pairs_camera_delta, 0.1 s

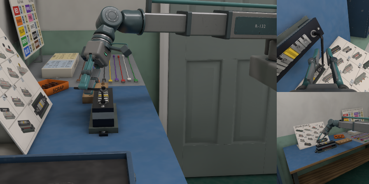R -145 -15 1044, -24 89 -39, -34 -46 -82, 20. Base. Camera 1217, 0 -97 -25

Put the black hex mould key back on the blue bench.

position x=+2 y=-1 z=+3 rotation rx=-14.7 ry=-0.8 rz=+7.1 | base forward=+0 left=+0 turn_left=+0.0
